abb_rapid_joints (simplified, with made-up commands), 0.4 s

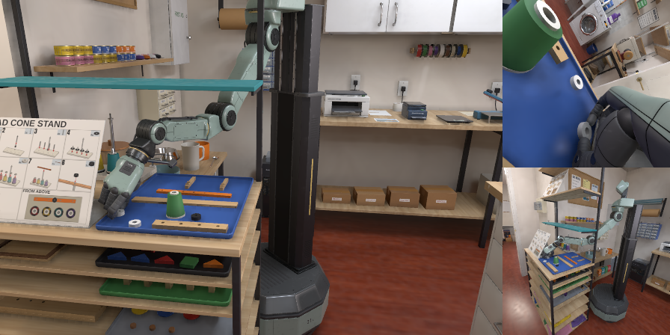R joints -21 40 57 -2 -53 -35, 815 263 866, 32 -28 -91, 67 74 1, 12, tips 23 34 128, 23 78 129, 8 52 83, -13 48 73. Torso joints 647. Base. Camera 1096 1293 1327, -57 -76 -31, -80 60 0
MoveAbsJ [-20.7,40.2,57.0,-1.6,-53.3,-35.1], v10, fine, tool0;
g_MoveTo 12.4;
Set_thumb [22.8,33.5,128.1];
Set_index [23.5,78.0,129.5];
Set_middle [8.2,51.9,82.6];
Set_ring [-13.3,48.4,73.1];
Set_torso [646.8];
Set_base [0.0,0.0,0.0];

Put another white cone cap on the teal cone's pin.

MoveAbsJ [-19.9,38.8,62.8,0.0,-57.0,-36.6], v60, fine, tool0;
g_MoveTo 0.0;
Set_thumb [23.4,38.1,126.2];
Set_index [24.4,72.4,127.5];
Set_middle [8.2,52.1,77.0];
Set_ring [-13.3,50.3,68.0];
Set_base [0.1,0.0,0.0];
